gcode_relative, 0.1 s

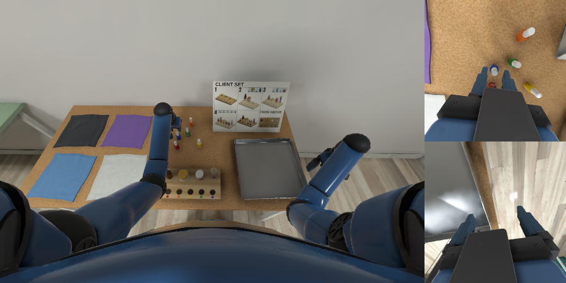R 395 -512 117, 0 0 -100, 0 -100 0, 94. L 639 206 100, 29 -2 -96, -9 -100 0, 35. Base. Head 0 58. Camera 99 0 827, 53 0 -85, 0 -100 0

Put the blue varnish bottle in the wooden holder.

T2 G91 G1 X-0.2 Y0.0 Z-3.9
